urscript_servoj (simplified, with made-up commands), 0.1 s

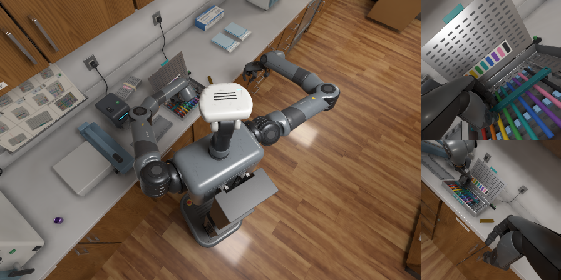R joints -44 96 32 105 117 -45 -35, 459 -500 173, -1 0 -100, 87 50 -1, 5, tips 17 31 124, 25 61 125, 6 44 75, -13 41 66. L joints 82 10 -90 57 -130 71 -83, 607 -95 39, 2 0 -100, -94 -34 -2, 11, tips 16 -32 124, 25 -59 125, 6 -59 125, -14 -43 56. Torso joints 755. Base. Camera -150 187 1121, 36 -26 -90, -52 -85 4
right: servoj([-0.7750, 1.6683, 0.5499, 1.8297, 2.0367, -0.7879, -0.6134])
right: rq_move(242)
right: set_thumb([0.017, 0.031, 0.124])
right: set_index([0.025, 0.061, 0.125])
right: set_middle([0.006, 0.044, 0.075])
right: set_ring([-0.013, 0.041, 0.066])
left: servoj([1.4293, 0.1818, -1.5664, 1.0016, -2.2765, 1.2339, -1.4567])
left: rq_move(225)
left: set_thumb([0.016, -0.032, 0.124])
left: set_index([0.025, -0.059, 0.125])
left: set_middle([0.006, -0.059, 0.125])
left: set_ring([-0.014, -0.043, 0.056])
set_torso([0.755])
set_base([0.000, 0.000, 0.0000])

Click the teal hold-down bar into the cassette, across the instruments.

right: set_index([0.025, 0.062, 0.125])
right: set_middle([0.006, 0.044, 0.074])
left: rq_move(207)
left: set_thumb([0.017, -0.028, 0.124])
left: set_index([0.025, -0.064, 0.125])
left: set_middle([0.006, -0.064, 0.125])
left: set_ring([-0.014, -0.042, 0.060])
set_base([0.000, 0.000, 0.0001])
